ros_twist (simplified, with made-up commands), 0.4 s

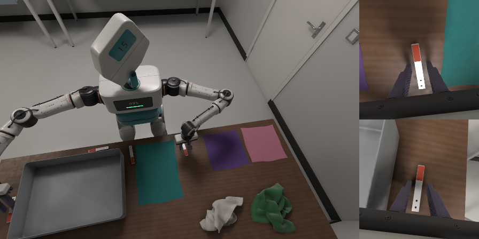R 519 -691 823, 42 0 -91, -1 -100 0, 39. L 343 263 817, 0 0 -100, 10 -100 0, 39. Base. Camera 748 82 1888, -49 16 -86, 20 98 6

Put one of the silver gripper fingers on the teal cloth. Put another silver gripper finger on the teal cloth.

right_twist: {linear: {x: 0.000, y: 0.000, z: -0.010}, angular: {x: 0.00, y: 0.00, z: 0.00}}
right_gripper: {position: 0.018}
left_twist: {linear: {x: 0.000, y: 0.000, z: -0.007}, angular: {x: 0.00, y: 0.00, z: 0.00}}
left_gripper: {position: 0.018}
cmd_vel: {linear: {x: 0.000, y: 0.000}, angular: {z: 0.000}}
